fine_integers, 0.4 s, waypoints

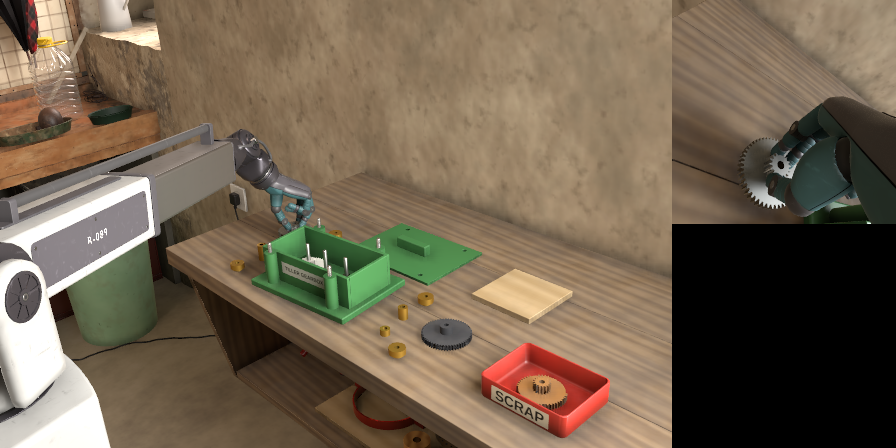R 863 238 48, 0 1 -100, 92 -40 0, 13, tips 15 35 121, 24 64 123, 6 62 123, -8 28 66, -17 31 57. Base. Camera -258 -791 743, 70 57 -42, 60 -79 -7
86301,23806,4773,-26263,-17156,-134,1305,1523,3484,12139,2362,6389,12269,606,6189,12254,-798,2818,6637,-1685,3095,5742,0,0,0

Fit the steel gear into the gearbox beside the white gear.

84330,20847,12479,-26275,-17164,-142,0,1802,5571,11150,2159,5167,11942,536,5014,11704,-797,2934,6242,-1664,3127,5674,-16,37,1
